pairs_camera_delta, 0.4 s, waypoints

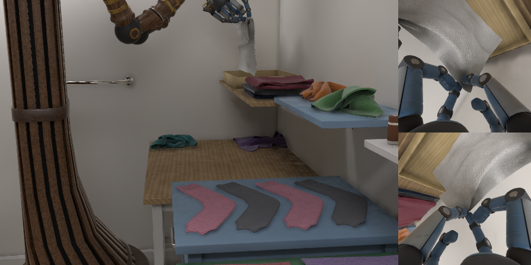R 207 -519 2017, 74 62 26, 66 -75 -9, 2, tips 0 -6 176, 34 0 132, 1 16 181, -34 0 133. L 188 -561 2221, 75 65 12, -66 75 9, 3, tips 0 6 176, 34 0 132, 0 -16 181, -34 0 132. Camera 1282, -1 -98 -20

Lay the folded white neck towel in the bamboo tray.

R: position x=+30 y=+23 z=+8 rotation rx=-0.1 ry=-0.3 rz=+0.3 grip=-2 thumb thumb_x=+0 thumb_y=+6 thumb_z=-3 index index_x=+0 index_y=+0 index_z=+0 middle middle_x=+0 middle_y=-13 middle_z=-7 ring ring_x=+0 ring_y=+0 ring_z=+0 | L: position x=+30 y=+23 z=+7 rotation rx=+0.5 ry=-0.5 rz=+0.2 grip=-3 thumb thumb_x=+0 thumb_y=-6 thumb_z=-4 index index_x=+0 index_y=+0 index_z=+0 middle middle_x=-1 middle_y=+14 middle_z=-7 ring ring_x=+0 ring_y=+0 ring_z=+1
